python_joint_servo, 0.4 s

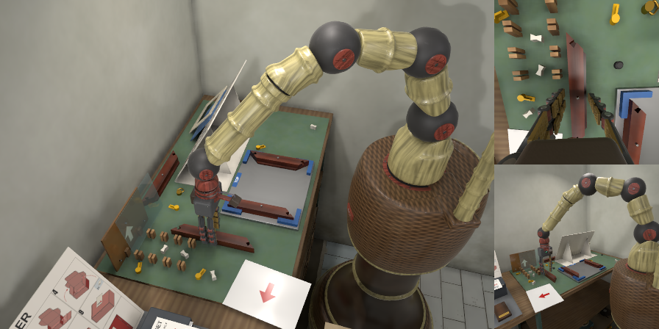R joints -9 22 45 69 0 43 29, 653 97 52, 1 0 -100, -34 -94 0, 50. Torso joints 300. Base. Camera 576 845 1035, -3 -72 -69, -100 7 -3
arm.servo_j([-0.154, 0.390, 0.792, 1.201, -0.004, 0.746, 0.508])
arm.gripper.move(0.050)
torso.move(0.300)
base.move(0.000, 0.000, 0.000)

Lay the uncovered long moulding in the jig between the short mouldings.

arm.servo_j([-0.153, 0.405, 0.800, 1.197, -0.004, 0.726, 0.507])
